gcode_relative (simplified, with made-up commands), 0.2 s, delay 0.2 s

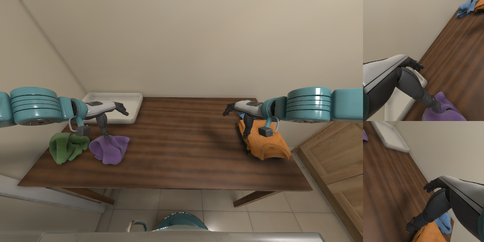R 451 -207 993, 8 3 -100, 91 41 9, 96, tips 16 -12 123, 21 105 124, 4 106 125. L 453 253 992, 8 -3 -100, -93 35 -9, 96, tips 15 12 123, 21 -104 125, 4 -106 125. Base. Head 0 49. Camera 149 1 1353, 66 0 -75, 0 -100 0

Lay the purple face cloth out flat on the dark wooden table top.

M100 (base) 1.2 20.2 0.1
